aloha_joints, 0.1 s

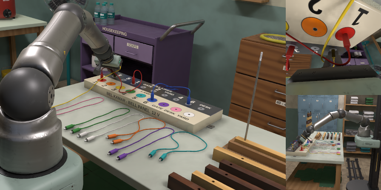R joints -39 69 -9 52 -11 18 26, 748 461 64, 63 26 -73, -38 93 0, 11. Torso joints 509. Camera -323 -643 573, 70 60 -37, 67 -74 6
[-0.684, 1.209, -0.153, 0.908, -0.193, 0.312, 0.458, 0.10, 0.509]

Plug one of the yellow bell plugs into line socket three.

[-0.680, 1.206, -0.144, 0.901, -0.192, 0.329, 0.451, 0.00, 0.510]
